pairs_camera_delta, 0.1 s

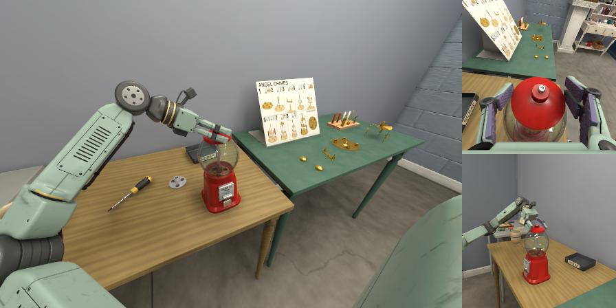R -39 -74 505, 79 23 57, 46 39 -80, 91. Base. Camera 521, 0 -84 -55

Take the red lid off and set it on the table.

position x=+0 y=-1 z=-1 grip=-10
